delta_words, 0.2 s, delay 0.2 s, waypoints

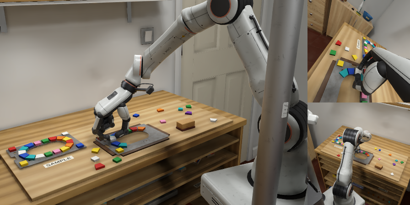R -160 521 1071, 0 100 1, -92 0 -39, 7, tips 25 47 154, 25 86 156, 9 64 89, -14 61 80, -31 59 72. Base. Camera 550, 0 33 94, 100 1 0

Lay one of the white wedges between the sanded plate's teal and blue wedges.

R left 2 down 9 ccw 1 close 7t499506498i501494497m500499501r500500500l501500500 B500500500
